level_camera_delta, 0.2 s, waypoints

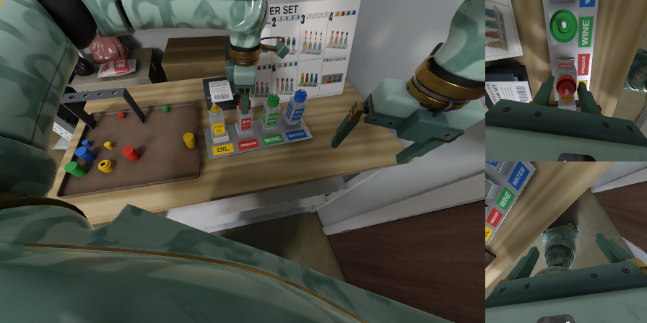R 244 257 178, 0 100 -1, 95 0 -31, 110. L 7 322 383, 1 100 -1, -3 -1 -100, 46. Base. Head 18 60. Camera 458, 0 87 50, 100 0 0

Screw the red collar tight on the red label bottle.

R500500500 L500500499500523500486 B500500500
